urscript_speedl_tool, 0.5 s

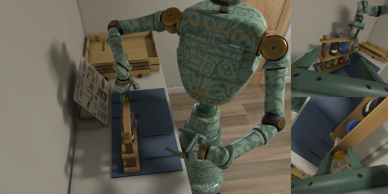R -139 941 956, -2 100 1, -44 0 -90, 42. L 100 920 672, -83 11 54, 55 1 84, 110. Base. Camera 1250, -2 70 72, 100 3 0

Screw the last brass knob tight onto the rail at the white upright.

speedl(in_tool([0.002, 0.001, 0.001, -0.03, 0.00, -1.89]), a=5) # right
rq_move(157) # right
speedl(in_tool([0.000, 0.000, 0.000, 0.00, 0.00, 0.00]), a=5) # left
rq_move(0) # left
set_base([0.000, 0.000, 0.000])
